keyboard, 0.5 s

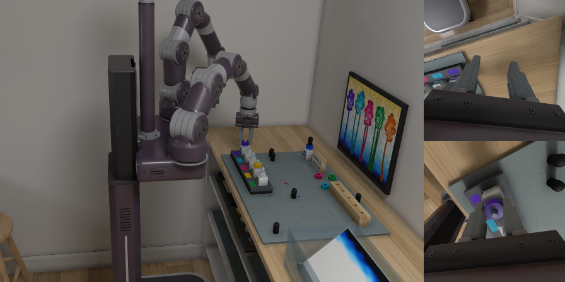R 176 806 1883, 0 100 1, 100 0 -7, 30. L 39 694 2038, 0 100 0, 28 0 96, 46. Base. Camera 898, 2 40 92, 100 -4 0

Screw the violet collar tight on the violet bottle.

R> r3 w1 e5 x8
